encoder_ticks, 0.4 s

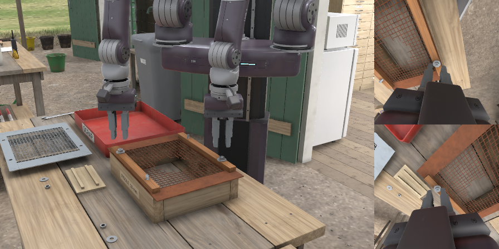R joints 9 30 34 104 1 11 155, 393 -239 139, 1 0 -100, -25 97 0, 21. L joints -26 28 40 97 0 15 -139, 372 40 138, 1 -1 -100, -26 97 -1, 21. Torso joints 882. Base. Camera 1310 211 532, -90 -26 -34, -27 96 0
2151,2393,2431,3229,2065,2175,3814,21,1752,2362,2501,3153,2045,2216,470,21,882,0,0,2048

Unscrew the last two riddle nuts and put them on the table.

2146,2425,2435,3204,2060,2165,3817,21,1757,2395,2509,3130,2045,2198,466,21,882,0,0,2048
